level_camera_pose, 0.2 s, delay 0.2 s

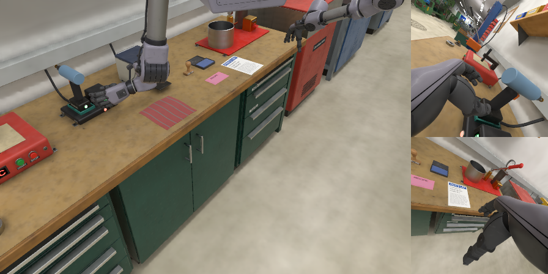R 430 637 1430, 0 100 0, -31 0 95, 96, tips 15 -12 123, 26 105 124, 5 106 125, -16 106 122, -40 102 103. L -476 723 1138, -90 27 34, 36 2 93, 56, tips 15 -11 124, 24 -82 126, 5 -82 125, -14 -82 122, -35 -82 109. Base. Camera 864, 0 65 76, 100 0 0
R608659608500600500469500595096t500500500i500500500m500500500r500500500l500500500 L381681535410527534536502593056t500500500i500500500m500500500r500500500l500500500 B500500500

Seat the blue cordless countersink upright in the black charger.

done
